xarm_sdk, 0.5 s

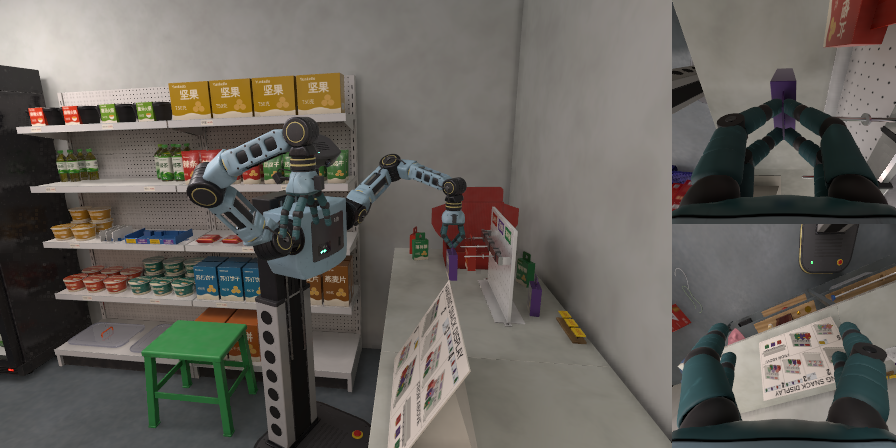R 303 -365 462, 0 0 -100, 0 100 0, 112, tips 19 -66 131, 19 66 131, -19 66 131, -19 -66 131. L 438 375 230, 0 0 -100, 93 38 0, 0, tips 19 5 130, 19 -7 131, -19 -6 131, -19 6 130. Base. Camera 863 -1096 701, -53 81 -25, 84 54 -4
right.set_servo_cartesian([302.7, -365.1, 462.2, 179.9, -0.1, -180.0])
right.set_gripper_position(850)
right.move_thumb(18.6, -65.9, 131.2)
right.move_index(18.6, 65.7, 131.2)
right.move_middle(-18.6, 65.7, 131.2)
right.move_ring(-18.6, -65.7, 131.2)
left.set_servo_cartesian([437.5, 375.3, 230.2, 180.0, -0.1, 112.1])
left.set_gripper_position(0)
left.move_thumb(18.6, 4.7, 130.4)
left.move_index(18.6, -7.4, 130.9)
left.move_middle(-18.6, -6.0, 130.6)
left.move_ring(-18.6, 6.2, 130.0)
base.move(0.0, 0.0, 0.0)

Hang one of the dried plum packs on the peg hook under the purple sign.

right.set_servo_cartesian([302.5, -365.1, 462.2, 180.0, -0.1, -180.0])
left.set_servo_cartesian([468.3, 387.7, 233.4, 181.4, 0.3, 110.1])
left.move_thumb(18.6, -9.9, 122.5)
left.move_index(18.6, 17.0, 117.1)
left.move_middle(-18.6, 16.3, 116.9)
left.move_ring(-18.6, -13.3, 118.5)
